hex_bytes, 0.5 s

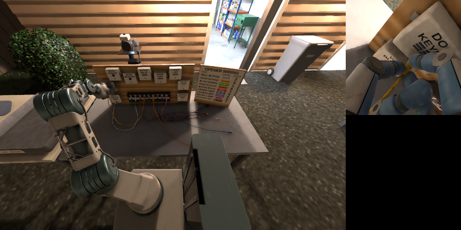R -487 538 717, -6 66 75, 100 0 8, 2, tips 0 -9 157, 25 0 158, 0 12 156, 24 0 99. Base. Head -90 48. Camera 727, 0 74 67, 100 0 0

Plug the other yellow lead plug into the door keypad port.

7F28037F8800800800FFF8007AB80380080080080084C812800800800800800800800800
